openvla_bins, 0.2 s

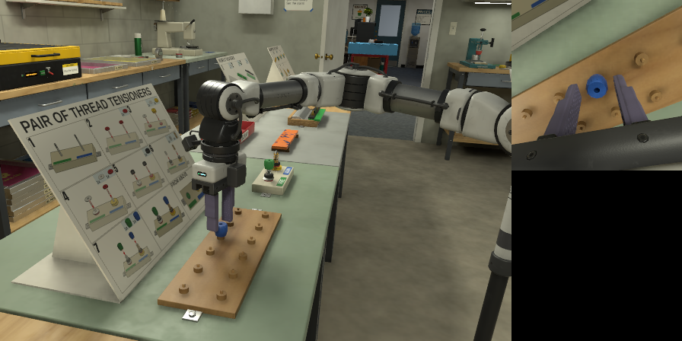R -67 92 818, -3 95 32, 48 -27 83, 39. Camera 399, 3 -95 -32

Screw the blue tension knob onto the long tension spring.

128 137 130 128 128 128 91
